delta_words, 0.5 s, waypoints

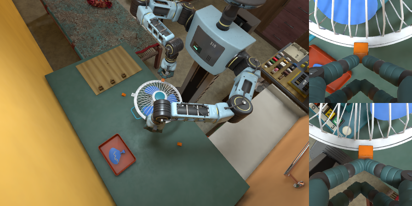R 150 735 548, -1 100 -2, -98 -1 21, 0, tips 19 0 126, 19 9 126, -19 5 129, -19 -4 129. L 75 732 221, -5 100 1, 98 5 -21, 2, tips 18 9 128, 19 -9 129, -19 -5 128, -19 5 128. Base. Camera 971, 10 89 43, 99 -11 0

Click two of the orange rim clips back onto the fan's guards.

R left 3 up 5 near 1 tipaway 1 tipright 1t500522484i500464473m500461465r500539465 L left 2 down 2 near 2 tipaway 0 close 2t500474483i500539468m500534471r500466471 B500500500
